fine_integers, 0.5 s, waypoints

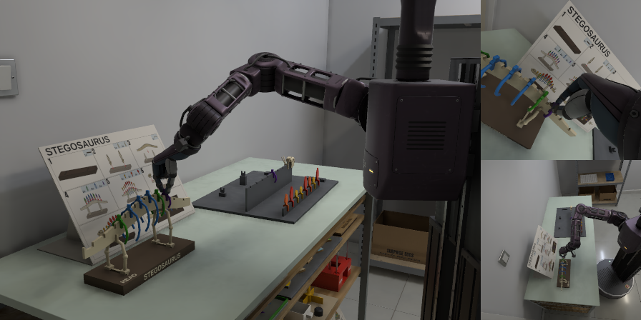R 568 -146 163, 4 -2 -100, 90 -43 4, 0, tips 13 33 105, 13 49 105, 6 38 54, -8 35 48, -18 35 44. Base. Camera 342 908 474, 4 -97 -22, -100 -4 0
56841,-14587,16257,26250,16596,406,0,1287,3250,10464,1328,4880,10520,570,3755,5445,-820,3522,4828,-1788,3479,4400,0,0,0

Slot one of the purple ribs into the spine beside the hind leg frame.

56886,-14542,15694,26251,16599,408,0,1358,4054,10163,1417,4227,10255,568,3756,5436,-826,3535,4804,-1762,3480,4399,2,-23,1
